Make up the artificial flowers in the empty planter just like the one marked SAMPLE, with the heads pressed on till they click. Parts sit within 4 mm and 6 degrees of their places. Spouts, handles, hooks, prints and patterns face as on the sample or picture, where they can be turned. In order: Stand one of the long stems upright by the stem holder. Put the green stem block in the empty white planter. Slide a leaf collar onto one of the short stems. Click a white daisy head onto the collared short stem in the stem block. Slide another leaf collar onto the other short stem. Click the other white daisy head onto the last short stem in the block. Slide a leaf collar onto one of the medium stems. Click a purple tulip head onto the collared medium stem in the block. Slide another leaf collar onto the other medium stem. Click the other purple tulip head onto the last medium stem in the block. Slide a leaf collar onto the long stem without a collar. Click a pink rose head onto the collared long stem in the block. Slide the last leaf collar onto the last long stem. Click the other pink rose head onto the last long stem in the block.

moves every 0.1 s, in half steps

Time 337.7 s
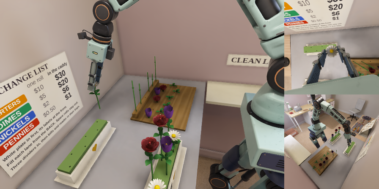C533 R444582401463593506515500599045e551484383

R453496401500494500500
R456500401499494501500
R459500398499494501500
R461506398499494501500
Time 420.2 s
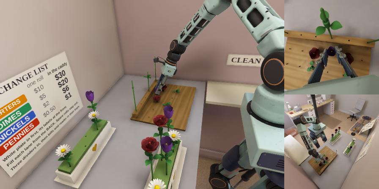C533 R514640475459591499499501600027e585512433

hold
hold
R500484500
R503464500
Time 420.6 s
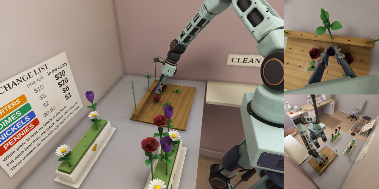C533 R514639475459591499499501600023e586511432

R508440500500502500500
R510422502500504500500
R503406503500506500500
R494400503500508500500
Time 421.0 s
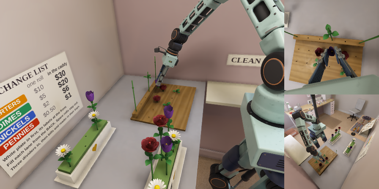C533 R516623475459591501502500600023e588501425

R482398504499508499500
R469402505497508500500
R459410507499508501500
R455420508501508501500
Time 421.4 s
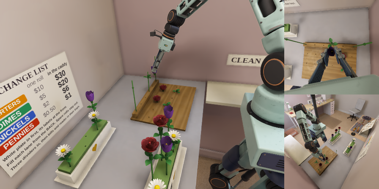C533 R510602477459591503508501600023e585491416

R453442507500506500500
R458468505500504500500
R475500503
R492514500
